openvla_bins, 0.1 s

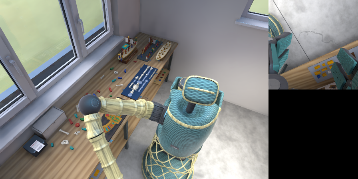R -70 692 1087, -1 68 73, -95 22 -22, 85. Base. Camera 1348, 1 -68 -73

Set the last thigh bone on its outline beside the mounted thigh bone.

128 128 128 128 128 128 194 128 128 122
